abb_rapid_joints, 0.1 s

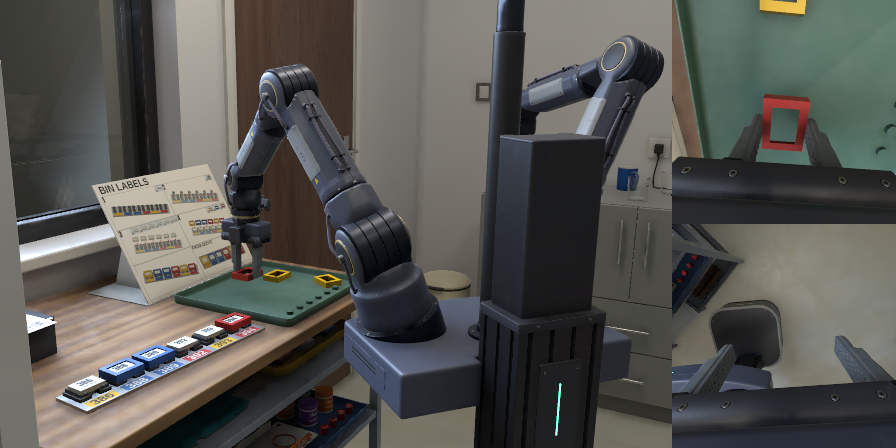R joints -14 -4 -15 111 -22 74 6, 337 -290 223, 0 0 -100, 0 -100 0, 110. L joints 1 33 -18 92 -13 51 -58, 487 338 62, 0 0 -100, -77 -64 0, 45. Torso joints 488. Base. Camera -1039 678 523, 92 -34 -22, -34 -94 0
T_ROB_R: MoveAbsJ [-14.4,-3.9,-14.7,111.0,-21.9,73.9,6.1], vmax, fine, tool0;
T_ROB_R: g_MoveTo 110.0;
T_ROB_L: MoveAbsJ [1.1,33.3,-18.0,92.1,-12.5,50.8,-58.3], vmax, fine, tool0;
T_ROB_L: g_MoveTo 44.7;
Set_torso [487.5];
Set_base [0.0,0.0,0.0];

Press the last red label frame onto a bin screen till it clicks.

T_ROB_L: MoveAbsJ [4.8,27.2,-19.0,99.7,-14.0,47.5,-62.9], vmax, fine, tool0;
T_ROB_L: g_MoveTo 33.7;
